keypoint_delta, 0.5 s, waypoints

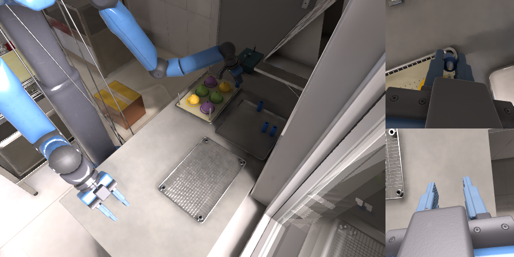R -233 702 227, 47 82 -32, -57 1 -82, 42. L 233 785 921, 38 90 19, 42 1 -91, 21. Base. Camera 848, -1 79 61, 100 1 0

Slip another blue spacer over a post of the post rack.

R500500500 L500500500508499480490500517 B500500500
